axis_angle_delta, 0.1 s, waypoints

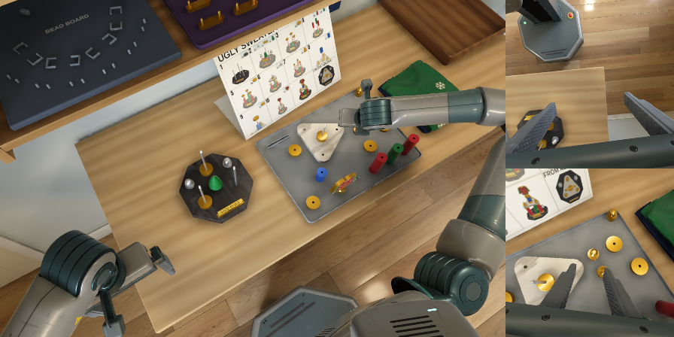R 549 -437 73, 35 -28 -89, -62 -79 0, 52. L 405 297 312, 0 0 -100, 0 100 0, 128. Base. Camera 204 151 1054, 36 -22 -91, -55 -84 -1

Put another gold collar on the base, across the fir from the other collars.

right position: 1.5 -4.0 -0.4; rotation: -0.43 -0.81 -0.39 0.2
left position: 0.0 0.0 0.0; rotation: 0.19 -0.98 -0.08 0.1
base: 0.0 0.0 0.0
